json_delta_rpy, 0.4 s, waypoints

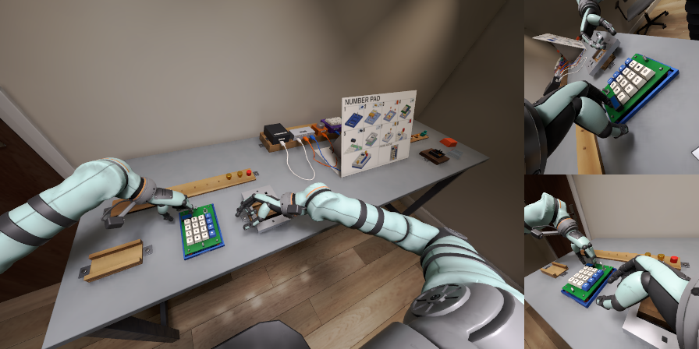R 405 -118 72, -14 81 -57, 99 17 0, 18, tips 13 18 105, 13 61 106, 5 37 62. L 502 37 34, 0 0 -100, 3 100 0, 24, tips 12 -14 105, 12 -65 105, 5 -36 62. Base. Camera 175 -37 489, 62 -34 -71, -40 -91 8

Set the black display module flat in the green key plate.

{"right": {"position": {"x": 0.1, "y": -0.1, "z": 0.3}, "rotation": {"roll": -0.1, "pitch": 0.0, "yaw": 0.0}, "grip": 0.23, "thumb": {"thumb_x": -0.2, "thumb_y": -0.2, "thumb_z": 0.0}, "index": {"index_x": 0.2, "index_y": -0.3, "index_z": 0.0}, "middle": {"middle_x": 0.0, "middle_y": 0.0, "middle_z": 0.1}}, "left": {"position": {"x": -0.2, "y": 0.0, "z": 29.3}, "rotation": {"roll": 0.5, "pitch": -0.1, "yaw": -0.2}, "thumb": {"thumb_x": 0.1, "thumb_y": -0.1, "thumb_z": 0.0}, "index": {"index_x": 0.8, "index_y": -0.2, "index_z": -0.1}, "middle": {"middle_x": 0.0, "middle_y": -0.1, "middle_z": -0.5}}, "base": {"forward": 0.1, "left": -0.1, "turn_left": 0.0}}
